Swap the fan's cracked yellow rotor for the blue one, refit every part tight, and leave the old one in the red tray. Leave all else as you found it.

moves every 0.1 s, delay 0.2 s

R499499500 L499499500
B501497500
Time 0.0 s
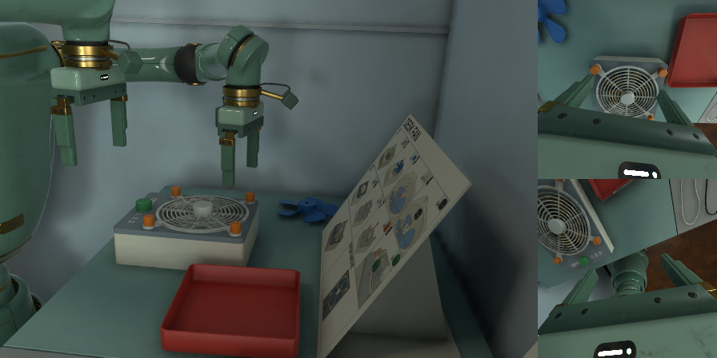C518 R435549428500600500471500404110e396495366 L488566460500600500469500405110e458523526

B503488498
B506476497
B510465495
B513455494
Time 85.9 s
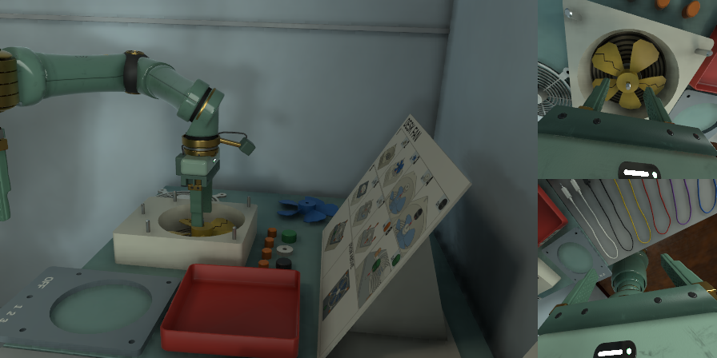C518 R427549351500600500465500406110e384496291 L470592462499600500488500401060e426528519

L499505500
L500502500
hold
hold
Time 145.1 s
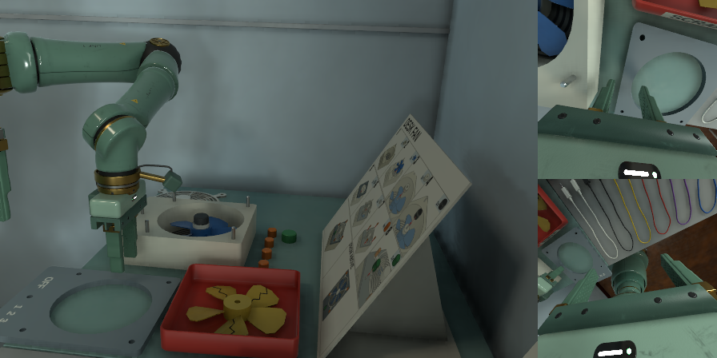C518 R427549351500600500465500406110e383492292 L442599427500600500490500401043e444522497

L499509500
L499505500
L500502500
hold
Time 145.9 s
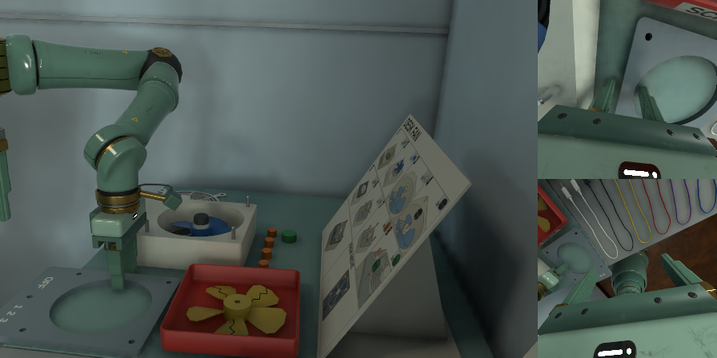C518 R427549351500600500465500406110e383492292 L442604428500600500490500401031e444524496

hold
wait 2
L499489500
L500476501
L503464506
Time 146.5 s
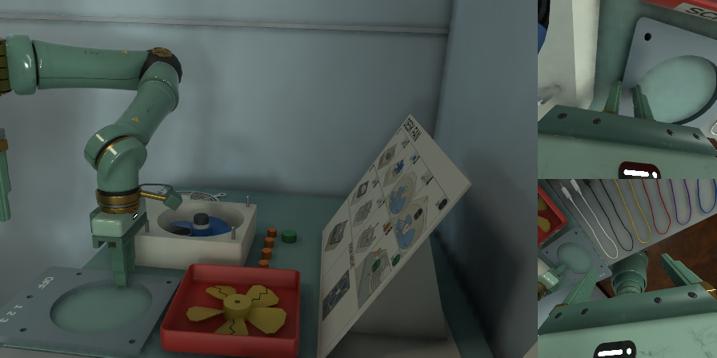C518 R427549351500600500465500406110e383492292 L442602428500600500490500401021e444523496

L506457512
L512458522
L517465531
L521476539
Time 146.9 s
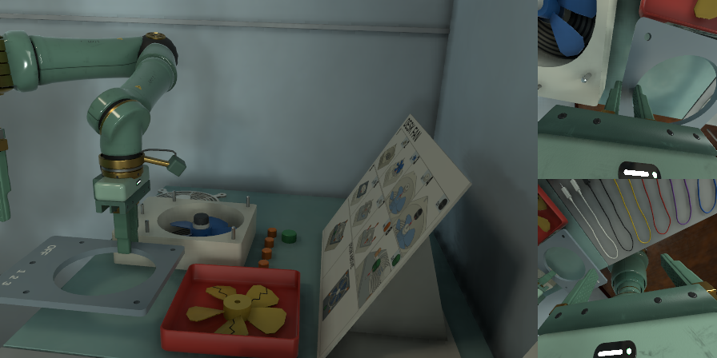C518 R427549351500600500465500406110e383492292 L445586433500600500489500401021e439515504

L524486544
L526492546
L526494546
L525495547500501500500
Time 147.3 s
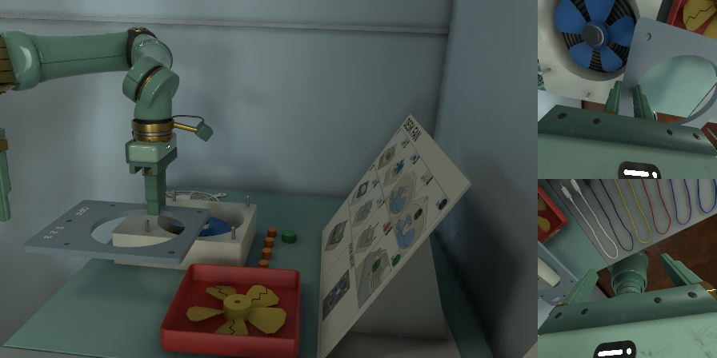C518 R427549351500600500465500406110e383492292 L455579450500600500489500401021e427516517

L525495547
L523495543
L521496538
L516497530
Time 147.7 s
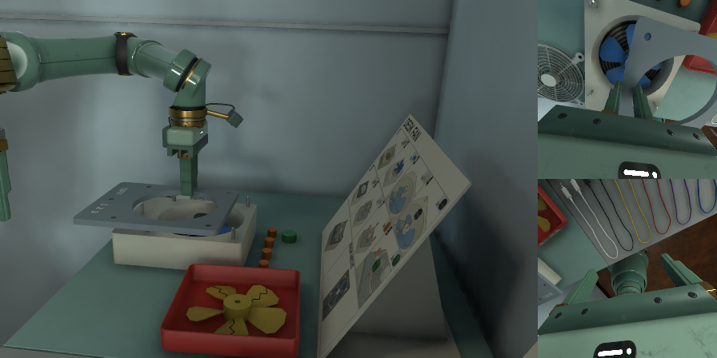C518 R427549351500600500465500406110e383492292 L466576468500600499488499401021e418518524

L511498521
L505499511
L502499504
hold
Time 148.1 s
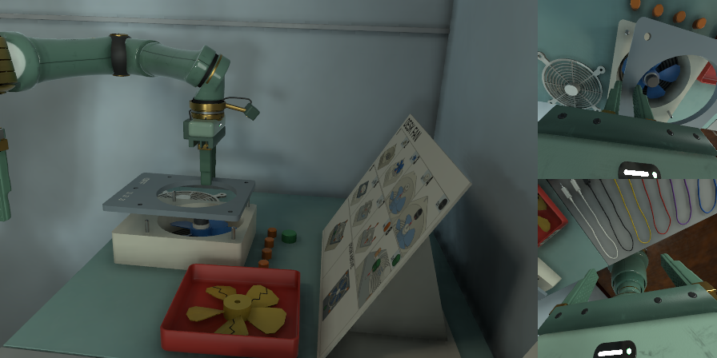C518 R427549351500600500465500406110e383492292 L472576478500600500488500401021e416519525

hold
L499499500500500500500
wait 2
L499505508
L499511516500499501500
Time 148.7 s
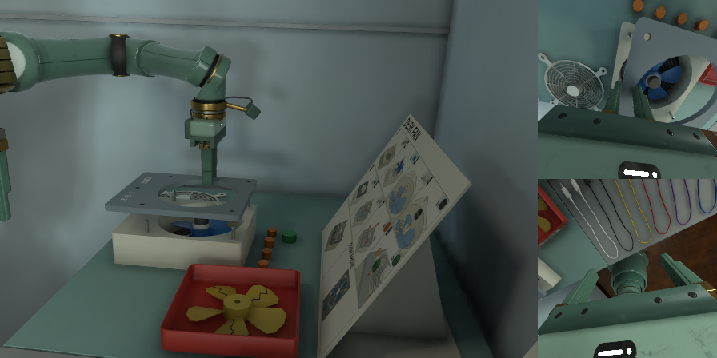C518 R427549351500600500465500406110e383492292 L472576478500600500488500401021e416519525

L499515514
L499516508
L499516503
L499516501
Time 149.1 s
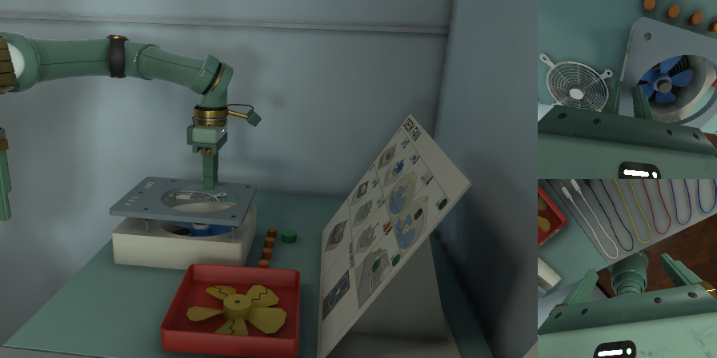C518 R427549351500600500465500406110e383492292 L472583483499600500489500401021e414520526

L499514500
L499510500
L499505500
hold
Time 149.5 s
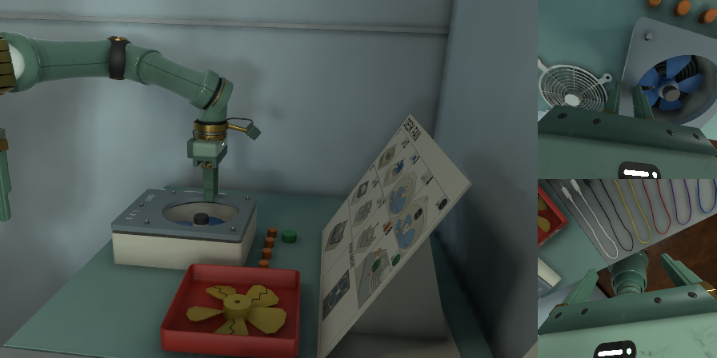C518 R427549351500600500465500406110e383492292 L472588483499600500489500401021e414521526

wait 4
L499499501
hold
hold
L499500501500500500514
hold
hold
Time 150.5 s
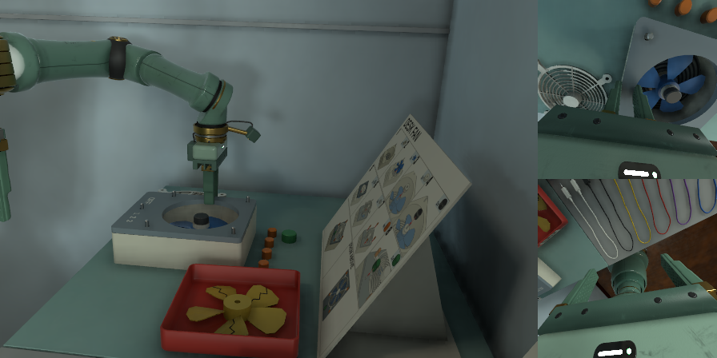C518 R427549351500600500465500406110e383492292 L472588483499600500489500401032e414521526

hold
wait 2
L499489500
L497480503
L490480514
